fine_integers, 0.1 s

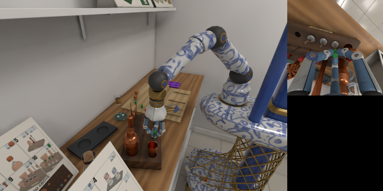R 305 515 131, 2 2 -100, -25 97 1, 10, tips 0 -13 146, 12 6 146, -11 6 145. Base. Camera 44 969 616, 50 -71 -49, -82 -57 -1
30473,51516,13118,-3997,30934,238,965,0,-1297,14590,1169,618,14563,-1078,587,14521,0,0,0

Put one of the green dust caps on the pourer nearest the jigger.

30491,51503,12390,-4011,30982,281,0,0,-629,14310,337,59,14065,-209,42,14020,-4,13,0
